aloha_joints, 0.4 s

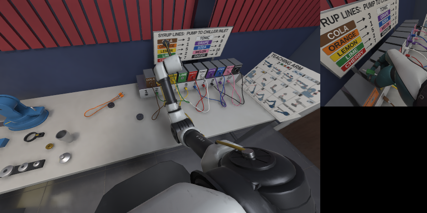R joints 40 9 93 -22 -79 89, 647 -372 237, 75 11 -65, 17 -99 3, 3, tips 17 34 124, 16 59 125, 7 45 62, -10 43 56, -22 42 51. Torso joints 353. Base. Head -25 48. Camera 80 -38 600, 58 -28 -77, -42 -91 1
[0.694, 0.157, 1.619, -0.390, -1.372, 1.548, 0.03, 0.017, 0.034, 0.124, 0.016, 0.059, 0.125, 0.007, 0.045, 0.062, -0.010, 0.043, 0.056, -0.022, 0.042, 0.051, 0.353, 0.000, 0.000, 0.000, -0.436, 0.838]

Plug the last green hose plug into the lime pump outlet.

[0.698, 0.159, 1.605, -0.389, -1.365, 1.551, 0.00, 0.017, 0.048, 0.119, 0.018, 0.044, 0.120, 0.007, 0.045, 0.063, -0.010, 0.044, 0.055, -0.022, 0.042, 0.050, 0.353, 0.000, 0.000, 0.000, -0.436, 0.838]
